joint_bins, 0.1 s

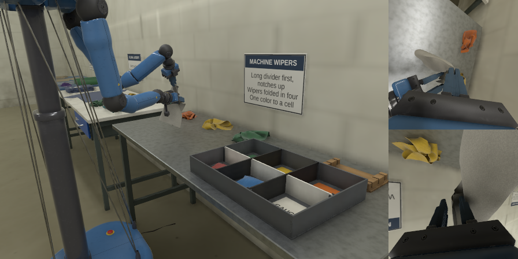R joints -33 3 87 -10 -17 -5, 581 93 198, 83 48 -28, -54 80 -25, 30. L joints -24 21 104 -35 -111 -72, 564 128 299, 35 43 -83, 90 9 43, 2. Torso joints 816. Base. Camera -175 -1385 512, 48 83 -29, 86 -51 -5

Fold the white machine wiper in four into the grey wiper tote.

128 128 128 128 128 128 0 128 128 128 128 128 128 0 128 128 128 128
